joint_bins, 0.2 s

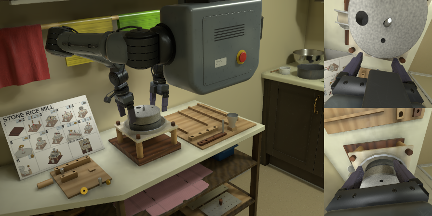R joints 92 24 -114 102 -60 -2 74, 451 -76 206, 3 12 -99, -100 -5 -3, 86. L joints 94 29 -117 105 -57 -3 75, 447 107 205, 4 -12 -99, -100 -1 -3, 86. Torso joints 720. Base. Camera -748 723 776, 77 -52 -37, -58 -81 -6

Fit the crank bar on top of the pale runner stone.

136 132 134 137 120 133 133 136 136 132 133 136 120 134 132 233 128 128 128 128
